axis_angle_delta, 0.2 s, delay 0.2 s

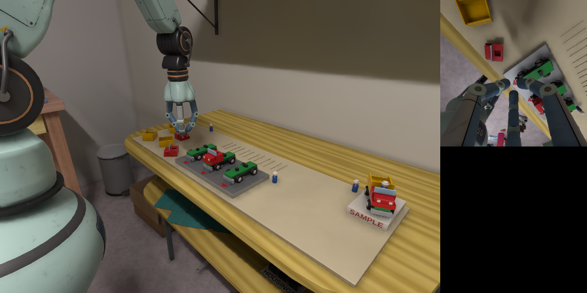R 393 126 117, 1 0 -100, 39 -92 0, 15, tips 0 -16 147, 13 8 147, -13 8 147. Base. Camera -1 -508 384, 59 69 -41, 75 -66 -2

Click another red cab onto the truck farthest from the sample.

position: -0.8 6.1 -2.5; rotation: 0.01 0.01 1.00 25.6; thumb: 0.0 0.0 0.0; index: 0.0 0.0 0.0; middle: 0.0 0.0 0.0
base: 0.0 0.0 0.0
